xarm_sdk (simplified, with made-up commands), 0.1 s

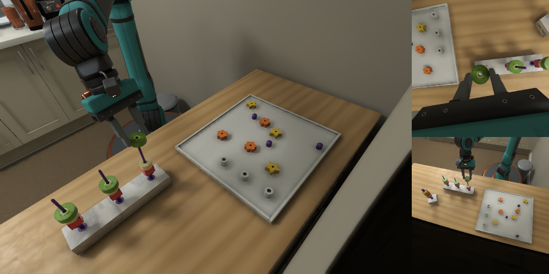R 570 -220 197, 34 7 -94, 19 -98 0, 39. Camera 974 -306 540, -58 42 -70, 63 77 -6
arm.set_servo_cartesian([569.5, -220.2, 197.0, 180.0, -20.2, 11.0])
arm.set_gripper_position(301)

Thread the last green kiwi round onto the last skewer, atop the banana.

arm.set_servo_cartesian([570.3, -224.9, 184.8, 179.8, -20.2, 11.0])
arm.set_gripper_position(284)
